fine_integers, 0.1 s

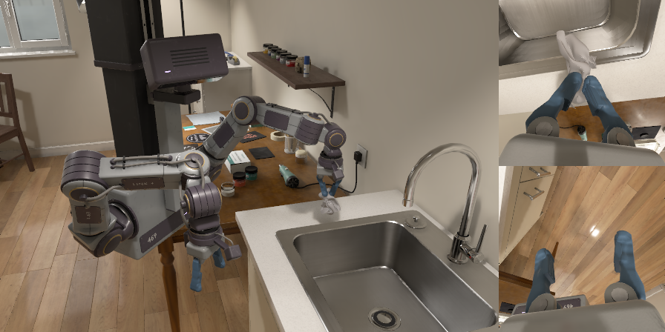R 366 -214 323, 0 0 -100, 0 -100 0, 72. L 452 273 312, 0 1 -100, -95 -33 0, 2. Base. Camera 807 -776 898, -46 78 -42, 86 50 -2
36576,-21427,32336,31415,-7,11,7200,45241,27349,31171,-25538,18214,124,166,0,0,0

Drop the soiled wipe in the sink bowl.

36501,-21436,32314,31411,-10,8,7200,45168,27333,31136,-25536,18215,121,0,1461,-1405,-1
